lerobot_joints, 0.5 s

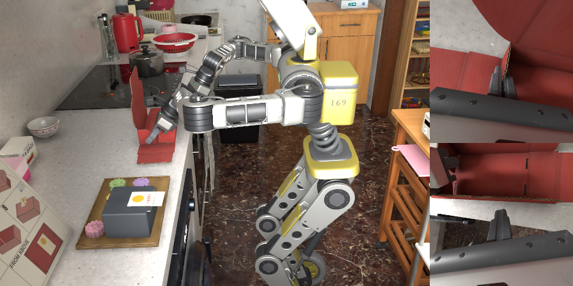R joints 85 47 -82 125 -117 77 -123, 449 -105 62, 50 22 -84, 39 -92 0, 0. L joints 92 21 -100 96 -129 77 -90, 558 53 23, 63 7 -77, 11 -99 0, 2. Torso joints 369. Base. Camera 174 1309 684, 11 -88 -47, -99 -10 -5
{"right_j1.pos": 85.2, "right_j2.pos": 46.9, "right_j3.pos": -81.7, "right_j4.pos": 125.2, "right_j5.pos": -117.1, "right_j6.pos": 76.9, "right_j7.pos": -123.1, "right_grip.pos": 0, "left_j1.pos": 92.0, "left_j2.pos": 20.6, "left_j3.pos": -99.7, "left_j4.pos": 95.9, "left_j5.pos": -129.1, "left_j6.pos": 77.4, "left_j7.pos": -90.4, "left_grip.pos": 2, "t1.pos": 368.7, "forward.pos": 0.0, "left.pos": 0.0, "turn_left.pos": 0.0}

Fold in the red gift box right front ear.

{"right_j1.pos": 87.3, "right_j2.pos": 46.8, "right_j3.pos": -81.3, "right_j4.pos": 102.9, "right_j5.pos": -101.5, "right_j6.pos": 87.0, "right_j7.pos": -133.0, "right_grip.pos": 0, "left_j1.pos": 90.3, "left_j2.pos": 20.1, "left_j3.pos": -102.4, "left_j4.pos": 97.2, "left_j5.pos": -134.3, "left_j6.pos": 77.0, "left_j7.pos": -86.7, "left_grip.pos": 0, "t1.pos": 367.5, "forward.pos": -0.2, "left.pos": 0.0, "turn_left.pos": 0.0}
